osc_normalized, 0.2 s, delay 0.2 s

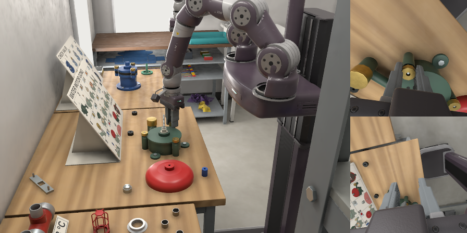R 286 -324 1163, 0 -1 -100, -100 2 0, 35. L 351 -72 931, 0 0 -100, -51 86 0, 23. Base. Camera 472 1158 1545, -10 -90 -43, -99 11 -1

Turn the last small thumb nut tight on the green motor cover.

[0.000, 0.000, 0.000, 0.000, 0.000, 0.000, 0.25, 0.000, 0.002, -0.001, 0.005, -0.002, -0.685, 1.00, 0.000, 0.000, 0.000]
